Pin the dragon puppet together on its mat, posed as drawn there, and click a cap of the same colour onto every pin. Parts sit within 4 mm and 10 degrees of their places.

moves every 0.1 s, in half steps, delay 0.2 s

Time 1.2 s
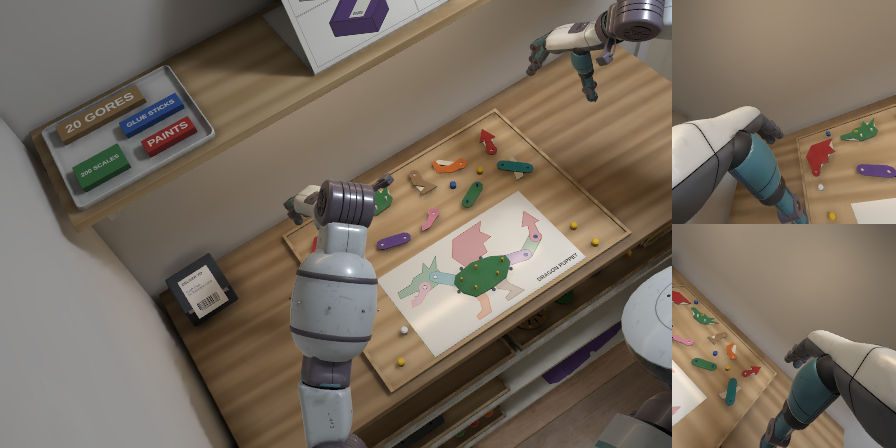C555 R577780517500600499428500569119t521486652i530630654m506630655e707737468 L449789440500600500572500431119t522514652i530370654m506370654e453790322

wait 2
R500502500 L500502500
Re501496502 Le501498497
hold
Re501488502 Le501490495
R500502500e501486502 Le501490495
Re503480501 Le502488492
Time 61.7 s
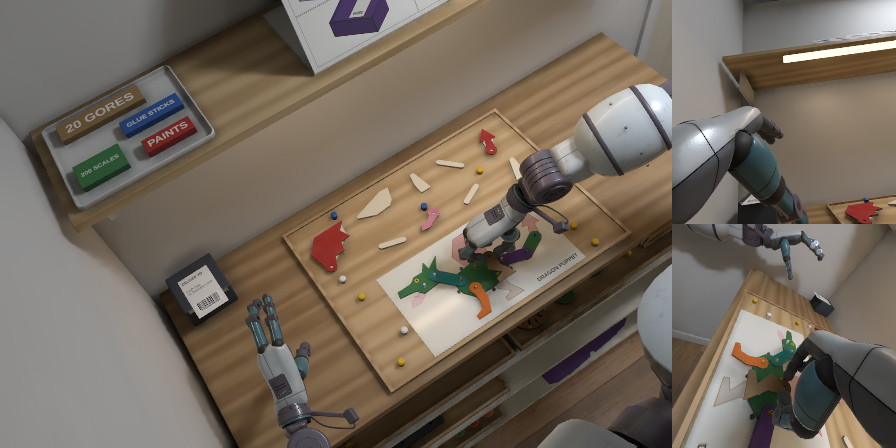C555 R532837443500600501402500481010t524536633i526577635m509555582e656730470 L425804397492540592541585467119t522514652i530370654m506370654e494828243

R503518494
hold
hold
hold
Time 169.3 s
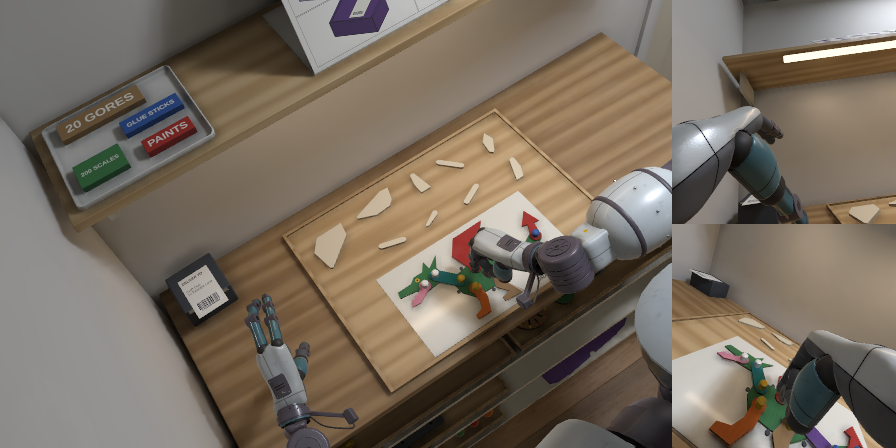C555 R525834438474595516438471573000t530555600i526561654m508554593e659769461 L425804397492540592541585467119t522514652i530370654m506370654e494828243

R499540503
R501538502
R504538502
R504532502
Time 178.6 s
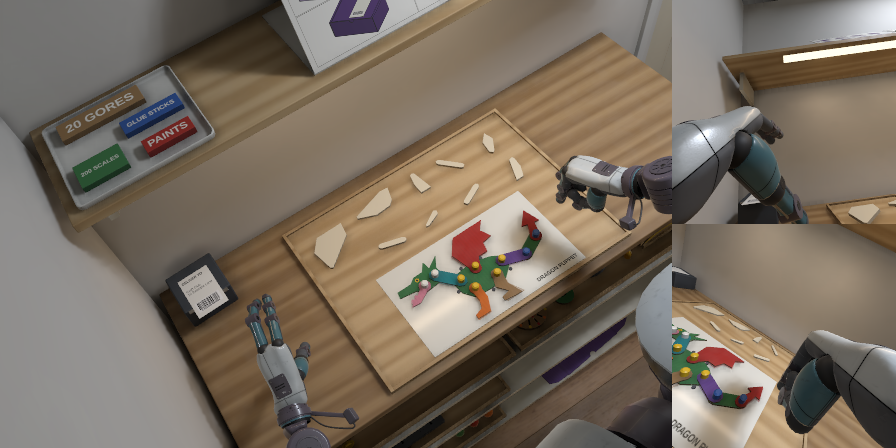C555 R574817464474595516438471573000t529554614i525570657m508554603e711725435 L425804397492540591541585467119t522514652i530370654m506370654e494828243

Rt497458507i505527496m499560519
Rt499480498i503518496m500530503
Rt499491498m500510499
hold
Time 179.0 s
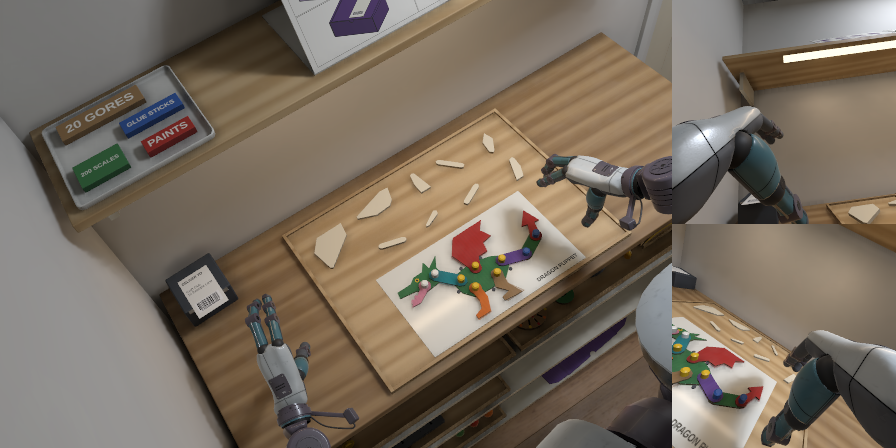C555 R574817464474595516438471573111t522492653i529623656m505625655e711725435 L425804397492540591541585467119t522514652i530370654m506370654e494828243

Rm500501500
hold
hold
hold
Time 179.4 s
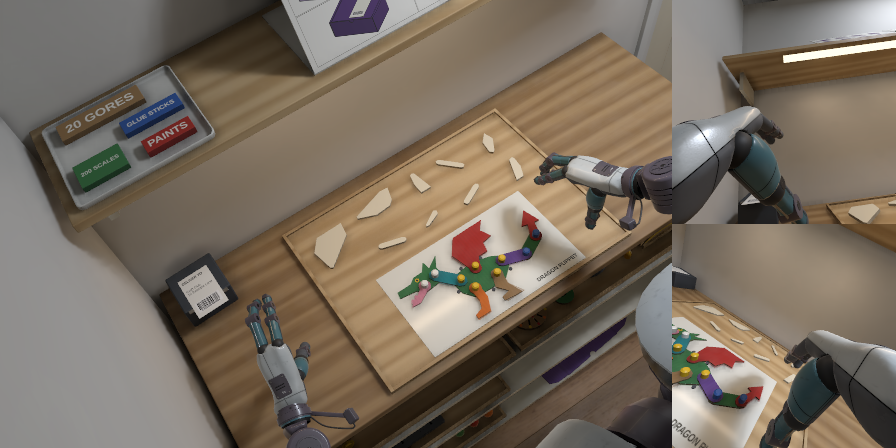C555 R574817464474595516438471573119t521486652i530627654m505630654e711725435 L425804397492540591541585467119t522514652i530370654m506370654e494828243

hold
hold
hold
hold
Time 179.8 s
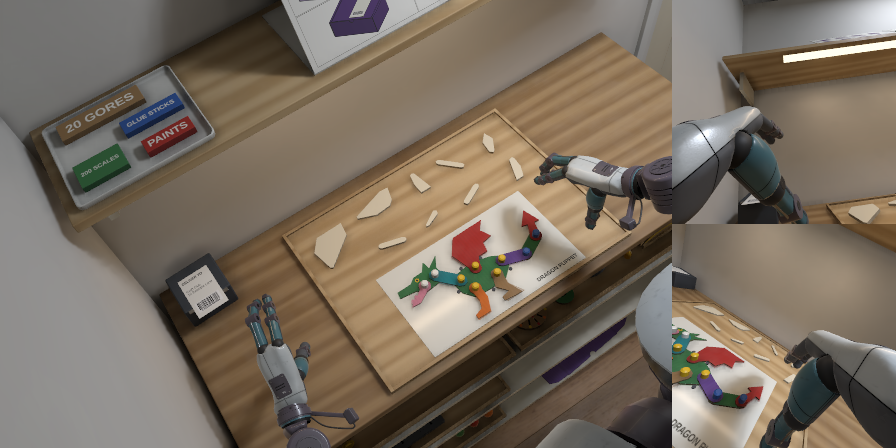C555 R574817464474595516438471573119t521486652i530627654m505630655e711725435 L425804397492540591541585467119t522514652i530370654m506370654e494828243

done
